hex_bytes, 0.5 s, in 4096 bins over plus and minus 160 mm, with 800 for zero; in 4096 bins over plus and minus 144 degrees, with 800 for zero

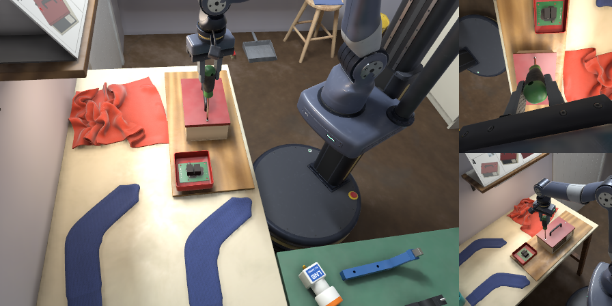R -11 564 683, -1 100 1, -91 -1 -40, 32. Base. Camera 843, 6 80 60, 100 -8 0

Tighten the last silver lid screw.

8077EC8017FB7FDB4CFF5800800800
